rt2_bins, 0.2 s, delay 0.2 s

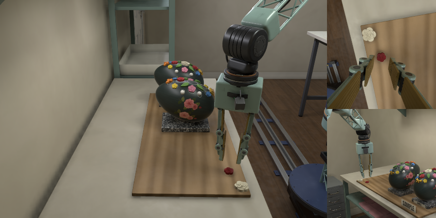R 790 661 942, 1 -2 -100, 96 -29 2, 40. Base. Camera 967 1412 1446, 3 -90 -43, -100 -3 -1

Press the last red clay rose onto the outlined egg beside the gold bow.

0 128 128 127 128 128 128 198 128 128 128
